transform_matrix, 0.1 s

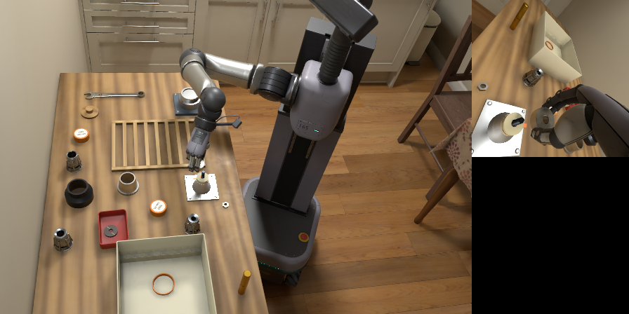R 432 -288 121, 0 0 -100, 100 -8 0, 30, tips 13 17 105, 20 58 106, 5 59 105, -8 35 48. Base. Camera 1262 -54 1164, -65 -10 -75, -30 94 13
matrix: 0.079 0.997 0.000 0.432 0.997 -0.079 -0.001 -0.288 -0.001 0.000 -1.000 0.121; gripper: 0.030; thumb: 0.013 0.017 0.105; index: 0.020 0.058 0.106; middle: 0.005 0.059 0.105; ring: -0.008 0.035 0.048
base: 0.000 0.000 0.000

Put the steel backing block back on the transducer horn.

matrix: 0.052 0.999 -0.001 0.426 0.999 -0.052 0.002 -0.271 0.002 -0.001 -1.000 0.107; gripper: 0.015; thumb: 0.014 0.030 0.102; index: 0.019 0.052 0.104; middle: 0.005 0.054 0.104; ring: -0.008 0.035 0.047
